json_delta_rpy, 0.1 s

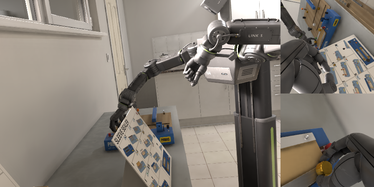R 569 -324 83, -1 0 -100, 100 4 -1, 21, tips 10 22 104, 21 56 106, 4 56 105, -8 33 51, -18 33 46. L 470 268 368, 57 -2 -82, 34 92 21, 0, tips 15 -31 91, 16 -48 92, 6 -37 62, -8 -34 56, -18 -33 50. Base. Camera 1009 1031 535, -40 -90 -18, -90 42 -13

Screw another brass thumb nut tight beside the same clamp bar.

{"right": {"position": {"x": 0.6, "y": -0.4, "z": 0.3}, "rotation": {"roll": -0.1, "pitch": 0.0, "yaw": 7.6}, "grip": 0.32, "middle": {"middle_x": -0.2, "middle_y": 1.3, "middle_z": -0.1}}, "left": {"position": {"x": 0.3, "y": 0.2, "z": -0.2}}}
